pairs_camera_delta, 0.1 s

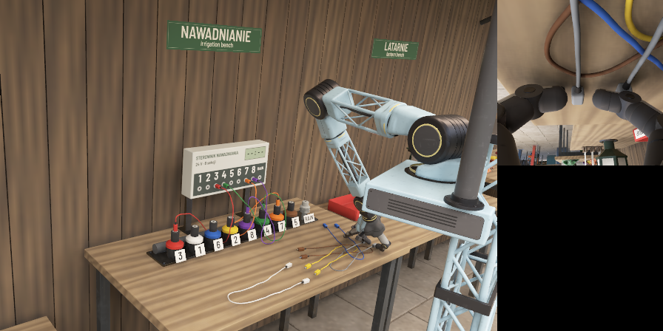R 544 347 2051, 25 75 62, -67 -32 67, 25, tips 0 -25 158, 30 125 156, 0 23 160, -30 125 157. Camera 868, 8 -96 -28

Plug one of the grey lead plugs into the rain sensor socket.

position x=+0 y=+1 z=+0 rotation rx=-0.1 ry=+0.0 rz=-0.1 grip=-2 thumb thumb_x=+0 thumb_y=+2 thumb_z=+0 index index_x=+0 index_y=+0 index_z=+0 middle middle_x=+0 middle_y=-1 middle_z=+0 ring ring_x=+0 ring_y=+0 ring_z=+0
